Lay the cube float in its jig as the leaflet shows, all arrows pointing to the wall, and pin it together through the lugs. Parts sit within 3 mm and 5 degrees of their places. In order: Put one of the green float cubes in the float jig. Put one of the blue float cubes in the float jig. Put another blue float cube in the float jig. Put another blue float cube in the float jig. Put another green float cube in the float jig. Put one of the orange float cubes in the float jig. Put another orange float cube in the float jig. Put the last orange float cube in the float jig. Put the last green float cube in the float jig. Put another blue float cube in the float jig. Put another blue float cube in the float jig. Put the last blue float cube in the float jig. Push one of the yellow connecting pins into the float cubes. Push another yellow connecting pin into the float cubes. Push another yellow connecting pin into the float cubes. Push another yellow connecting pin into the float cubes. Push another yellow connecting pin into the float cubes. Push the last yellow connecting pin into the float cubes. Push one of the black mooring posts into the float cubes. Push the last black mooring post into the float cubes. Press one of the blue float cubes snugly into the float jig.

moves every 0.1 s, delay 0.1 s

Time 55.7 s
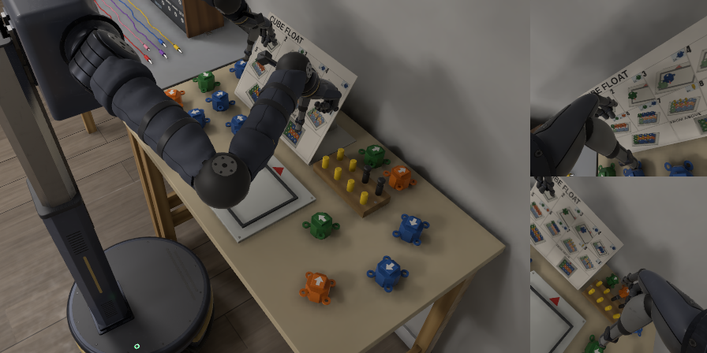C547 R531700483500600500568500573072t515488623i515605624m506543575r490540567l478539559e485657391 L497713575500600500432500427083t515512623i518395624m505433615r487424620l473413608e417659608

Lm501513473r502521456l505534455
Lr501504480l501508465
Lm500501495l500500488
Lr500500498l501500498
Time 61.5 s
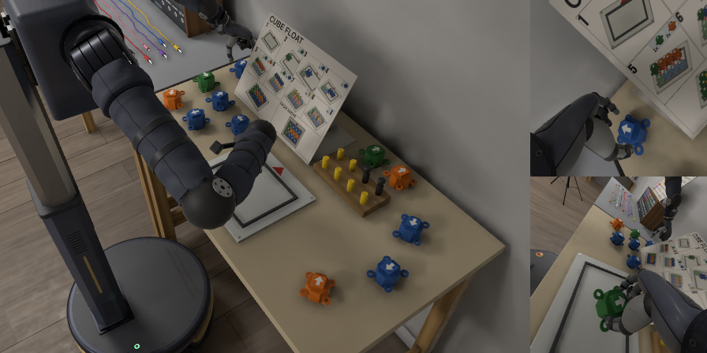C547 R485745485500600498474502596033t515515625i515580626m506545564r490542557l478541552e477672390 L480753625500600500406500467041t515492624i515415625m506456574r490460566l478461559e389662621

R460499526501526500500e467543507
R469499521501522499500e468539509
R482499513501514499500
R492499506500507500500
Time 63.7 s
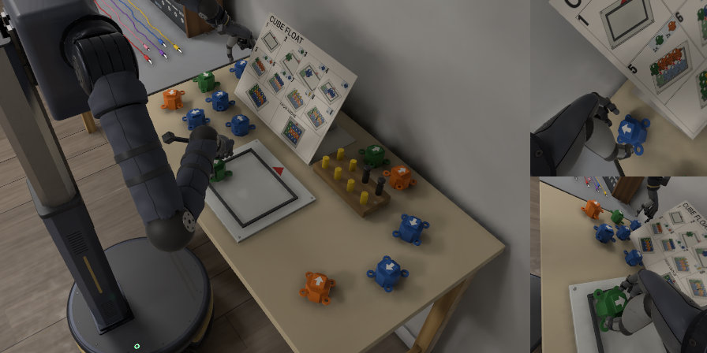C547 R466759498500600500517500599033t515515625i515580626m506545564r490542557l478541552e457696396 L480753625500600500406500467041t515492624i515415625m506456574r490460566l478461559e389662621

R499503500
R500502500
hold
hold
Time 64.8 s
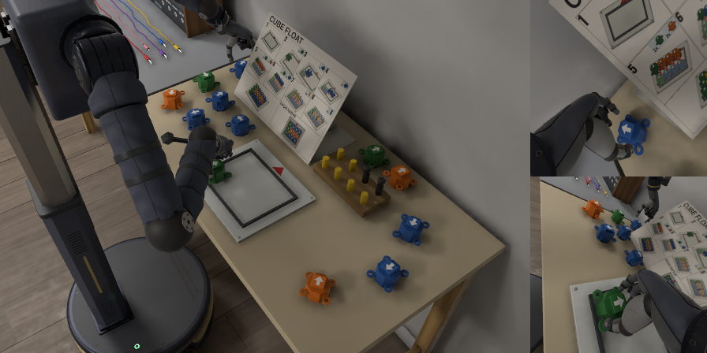C547 R465758498500600500517500599039t515511625i515584626m506545564r490542557l478541552e457696396 L480753625500600500406500467041t515492624i515415625m506456574r490460566l478461559e389662621

R500481501t500498500m500499507r500498506
R498485506500496499500m500499507r500500505
R495492514500490500500m500500506r500499503l501498503
R490497528500481500500r500500502l501498503
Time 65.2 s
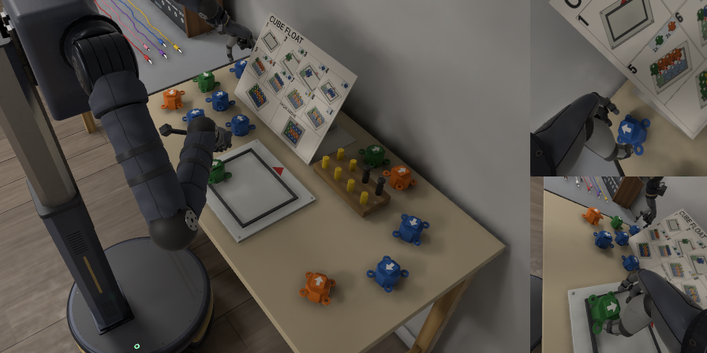C547 R464752500501600500512500599041t515508625i515585626m506543571r490541562l478540555e459695396 L480753625500600500406500467041t515492624i515415625m506456574r490460566l478461559e389662621

R487499541500472500500r500500502
R484500550500467500500m500500501r500500502l500500502
R483500554500464501500r500500502
R481499555500462501500r500500502 L500500500
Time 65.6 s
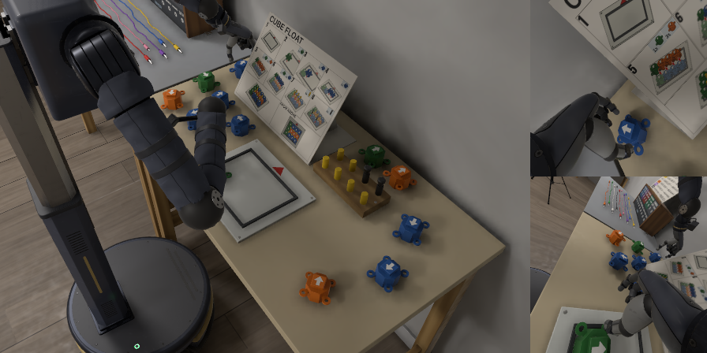C547 R458752518501600500470501595041t515508625i515585626m506543574r490541564l479538558e470701413 L480753625500600500406500466041t515492624i515415625m506456574r490460566l478461559e389662621

R481499555500462500500r500500502l500501501
R481499554500463500500
R482500553500464501500e505497580
R484502548501467501500e496494573
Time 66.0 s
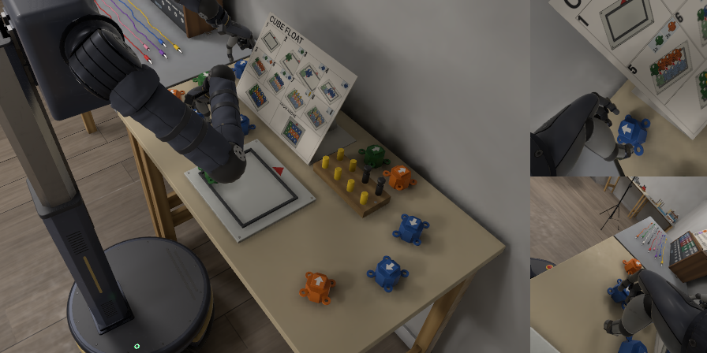C547 R450751542501600499423501564041t515508625i515585626m506543574r490541566l478539559e480703447 L480753625500600500406500466041t515492624i515415625m506456574r490460566l478461559e389662621

R486503540501472500500
R491503525501482500500
R496503512500491500500
hold
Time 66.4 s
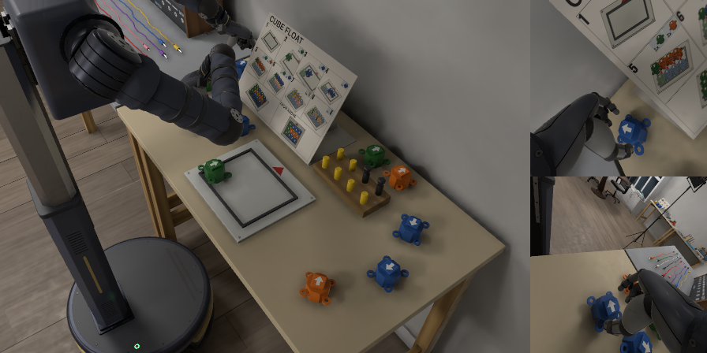C547 R445753557500600500405500533041t515508625i515585626m506543574r490541566l478539559e477700474 L479753626500600500406500466041t515492624i515415625m506456574r490460566l478461559e389662621

R500500500
hold
hold
hold
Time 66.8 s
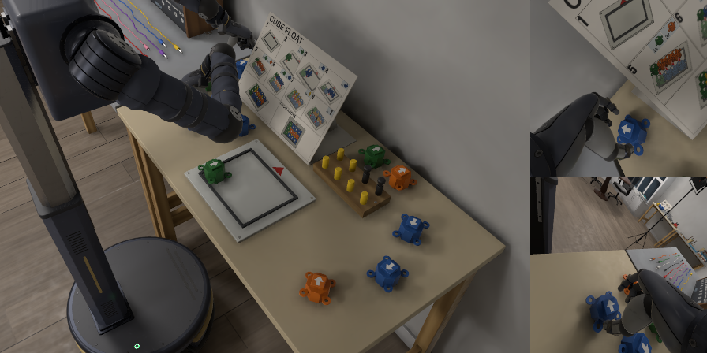C547 R445753557500600500405500531041t515508625i515585626m506543574r490541566l478539559e476700476 L480753625500600500406500467041t515492624i515415625m506456574r490460566l478461559e389662621

R500505500
R500510499
R500514499
R500515500t500502500i500498500
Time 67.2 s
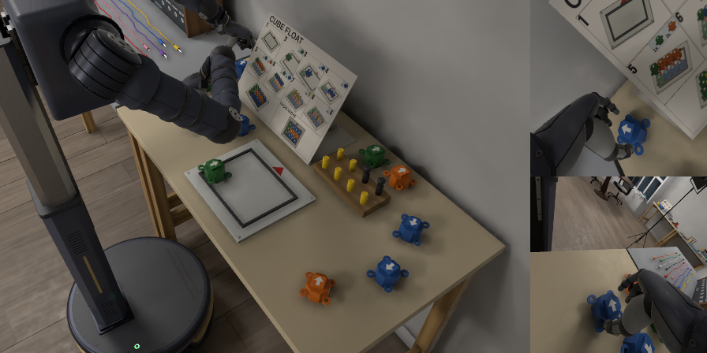C547 R445756557500600500405500531041t515508625i515585626m506543574r490541566l478539559e476700476 L480753625500600500406500467041t515492624i515415625m506456574r490460566l478461559e389662621

R500514500r500500499
R500510500r500499500
R500506500t500503500i500496500
R500503500
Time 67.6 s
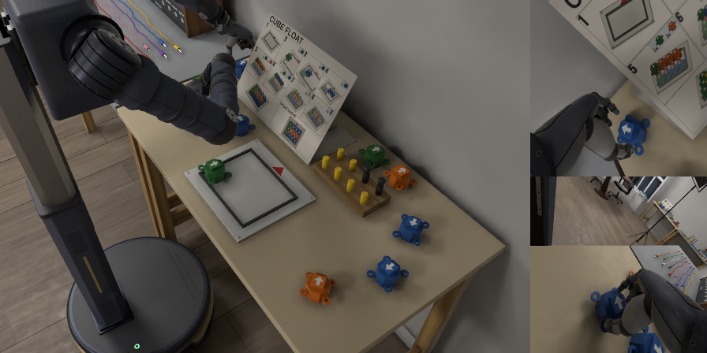C547 R445761557500600500405500531038t515510625i515583626m506543574r490540566l478539559e474701476 L480753625500600500406500467041t515492624i515415625m506456574r490460566l478461559e389662621

R500501500t500503500i500496500
Rt500503500i500496500r500501500
Ri500500499
Rt500504500i500501500
R500499500
R500495500t500500499i500499500
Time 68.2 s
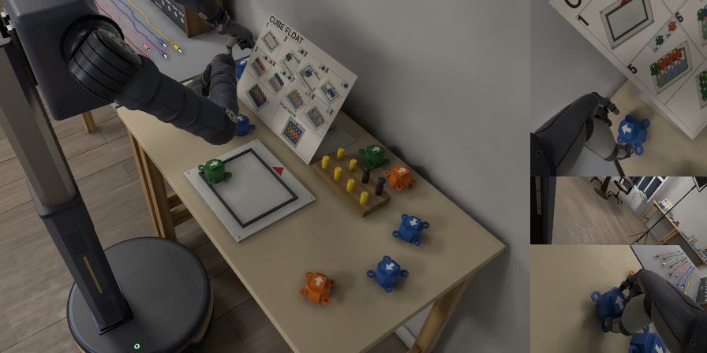C547 R445762557500600500405500531035t515513625i515582625m506543574r490540566l478539559e474702476 L480753625500600500406500467041t515492624i515415625m506456574r490460566l478461559e389662621

R500489499t500503499i501494499m500500499r500500499
R501476496501504500500t500507499i501490499m500500497r500500497l501500497
R503466492501509500500
R507465483500519500500t500509500i500492500m500500497r500500497
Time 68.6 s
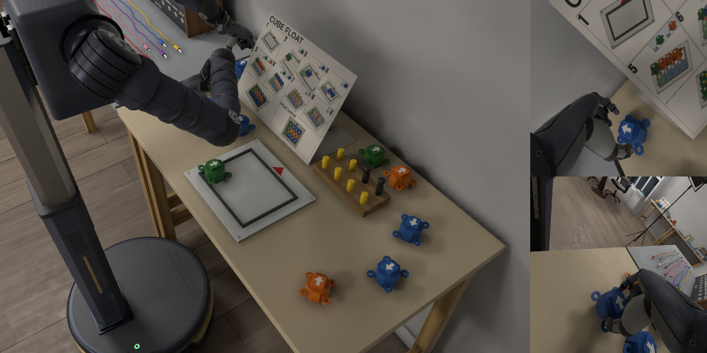C547 R445756557500600500406500534034t515512624i515580625m506543573r490540565l478539559e476701474 L480753626500600500406500467041t515492624i515415625m506456574r490460566l478461559e389662621

R511470475500528501500i500492499m500500497r500500497l501500498
R512482470500535501500m500500497l500500498
R513493468499538500500t500508499m500500497r500500497l500500498
R512499467500539500500m500500497r500500497l500500498
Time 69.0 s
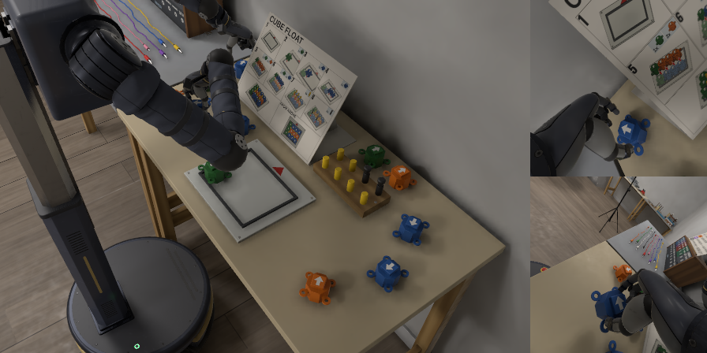C547 R450744546500600500431500573033t515513625i515579625m506544569r490540561l479539555e480702455 L480753625500600500406500467041t515492624i515415625m506456574r490460566l478461559e389662621

R512500467500539501500
R513500467500539501500m500500497r500501498l500501498
R513500467500539500500
R513501467499540500500
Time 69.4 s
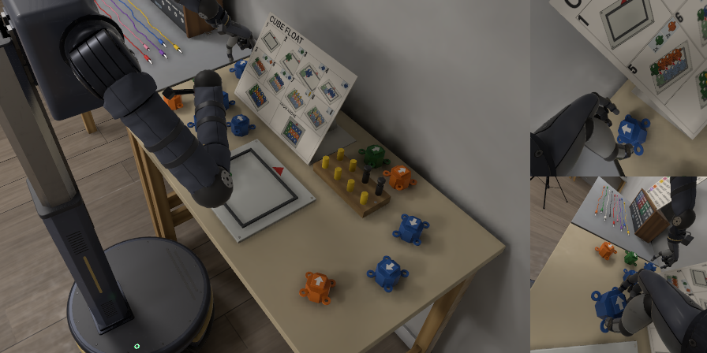C547 R456743531500600501484499599033t515513624i515579625m506544565r490541558l479540553e473706431 L480753625500600500406500467041t515492624i515415625m506456574r490460566l478461559e389662621

R513501468499540500500m500501499r499501499l500501499
R513501468499539500500
R513501467499539500500
R513501467499540499500
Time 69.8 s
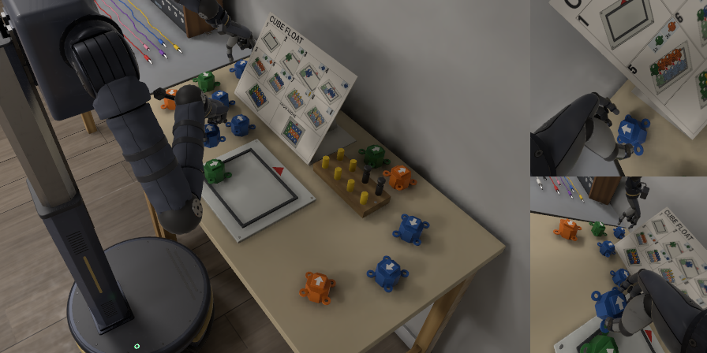C547 R462743517499600501542500591033t515513624i515579625m506544564r490542557l478541552e457709416 L480753625500600500406500467041t515492624i515415625m506456574r490460566l478461559e389662621

R513501467499540499500
R513501468499539500500
R513502468499539500500
R513502468499540500500
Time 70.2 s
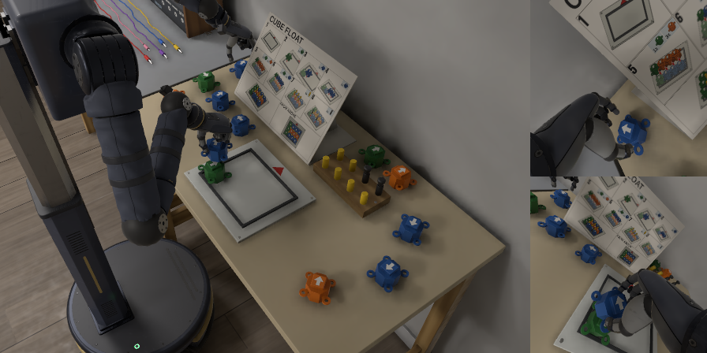C547 R468743502500600501586499551033t515514624i515579625m506545564r490542557l478541552e439712410 L480753625500600500406500467041t515492624i515415625m506456574r490460566l478461559e389662621

R512502468499539500500
R511502471499535501500e474506513
R509503475499530501500e481506514
R506503484498520500500e488505512
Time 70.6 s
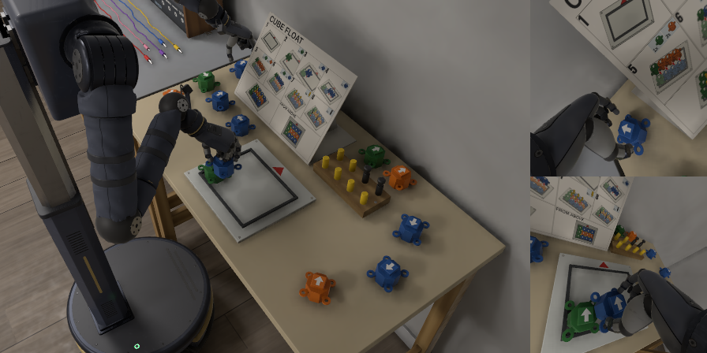C547 R473743490500600502600500503033t515513624i515579625m506545564r490542557l478541552e425714413 L479753625500600500406500467041t515492624i515415625m506456574r490460566l478461559e389662621

R503503492498511500500
hold
hold
hold
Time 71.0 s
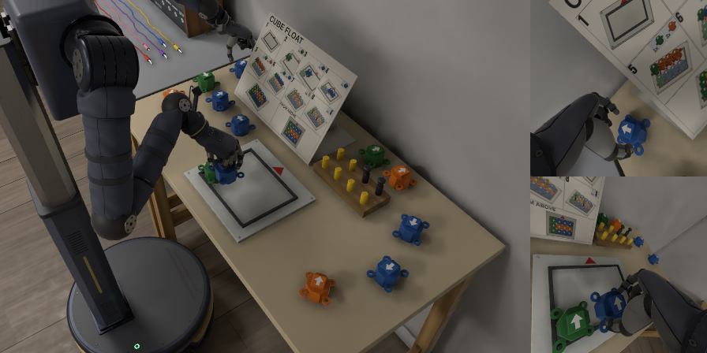C547 R475744485501600500599499483033t515513624i515579625m506545564r490542557l478541552e421715416 L480753625500600500406500467041t515492624i515415625m506456574r490460566l478461559e389662621

hold
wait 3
R500509500500500501500 L500504500500501500500
R500519500499501502500 L501510501
R500523500 L501515501500501500500
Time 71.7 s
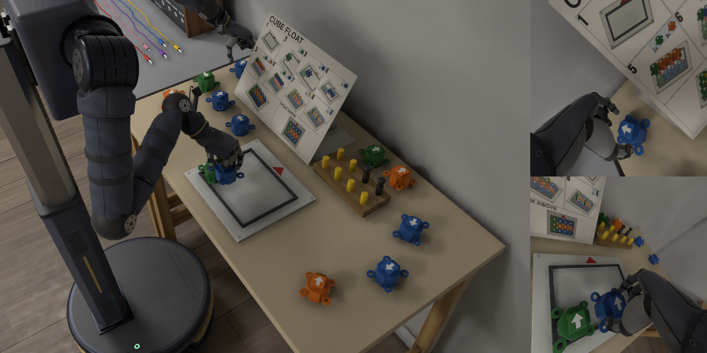C547 R475745485500600500599500483033t515513624i515579625m506545564r490542557l478541552e421715416 L480753625500600500406500467041t515492624i515415625m506456574r490460566l478461559e389662621

R500522501500500501500 L500516500i500501500
R498516502 L499514500t500495500i500505500m500500499r500500499
R496510503 L500510500t500497500i500504500m500501500r500500499
R496507503 L500506499t500495500i500505500r499500500
